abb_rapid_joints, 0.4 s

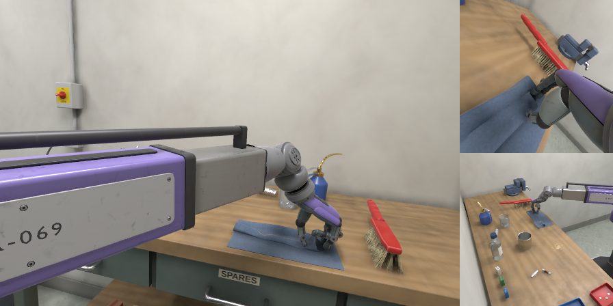R joints 32 92 135 -24 -63 50, 626 -430 24, 7 2 -100, 26 -97 0, 33, tips 15 24 122, 23 71 123, 6 71 123, -9 31 78, -19 33 70. Torso joints 583. Camera 70 -331 310, 96 22 -16, 23 -97 7
MoveAbsJ [32.4,91.9,134.5,-24.4,-62.9,49.7], vmax, fine, tool0;
g_MoveTo 32.7;
Set_thumb [15.1,23.7,121.8];
Set_index [23.5,71.5,123.2];
Set_middle [6.3,71.4,122.9];
Set_ring [-9.0,31.3,78.5];
Set_little [-18.6,32.5,70.3];
Set_torso [582.8];

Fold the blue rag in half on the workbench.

MoveAbsJ [32.4,92.4,135.2,-24.3,-63.4,49.5], vmax, fine, tool0;
g_MoveTo 30.9;
Set_thumb [15.1,24.7,121.7];
Set_index [23.5,69.5,123.2];
Set_middle [6.3,69.4,122.9];
Set_ring [-9.1,31.4,78.4];
Set_little [-17.6,32.0,69.9];
